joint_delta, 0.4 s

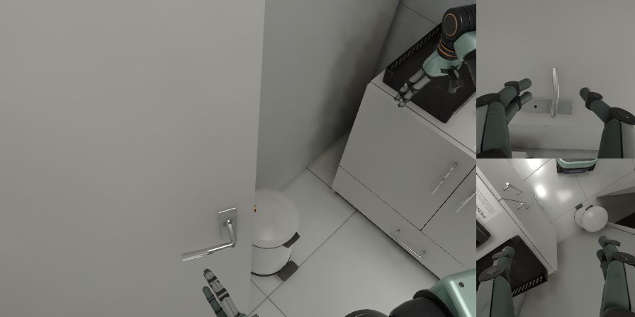R joints 54 0 55 0 -110 -90, 657 -237 1043, 0 0 -100, 0 100 0, 126, tips 0 -75 146, 12 74 147, -12 74 147. L joints -61 31 123 -105 -48 -47, 314 408 1020, 94 35 0, 0 0 100, 75, tips 0 47 146, 12 -45 146, -12 -45 146. Torso joints 812. Camera 35 414 1931, 52 -12 -84, -24 -97 -1

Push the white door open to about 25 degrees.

done
